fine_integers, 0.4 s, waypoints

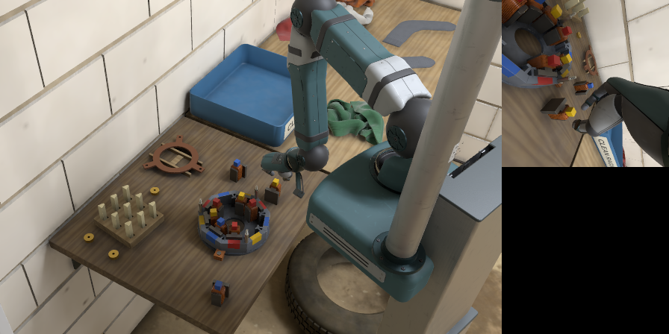R 460 -75 98, 18 -43 -88, 92 39 0, 14, tips 15 26 124, 15 67 126, 7 43 74. Base. Camera -327 785 1214, 53 -50 -68, -66 -75 5
46020,-7475,9829,14968,22587,-3743,1388,1523,2616,12428,1490,6719,12590,667,4289,7363,0,0,0

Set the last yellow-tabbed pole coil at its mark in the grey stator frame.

46746,-7234,8216,15081,22540,-3720,1405,1535,2591,12431,1468,6650,12597,662,4299,7386,4,0,-6
